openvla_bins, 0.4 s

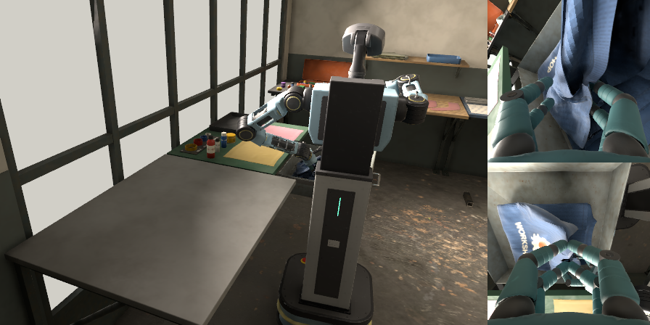R 481 -103 1930, -3 91 40, -38 36 -85, 0, tips 19 -8 129, 19 6 128, -19 4 127, -19 -5 128. L 375 -4 2022, 41 24 88, 38 83 -40, 45, tips 19 31 131, 19 -30 131, -19 -30 131, -19 30 131. Base. Camera 1512, 3 -91 -40

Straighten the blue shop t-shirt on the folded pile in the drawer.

128 128 128 128 128 128 0 128 128 128 128 128 128 128 128 128 128 128 128 128 126 128 128 128 128 0 128 109 122 128 152 118 128 153 118 128 104 118 128 128 128
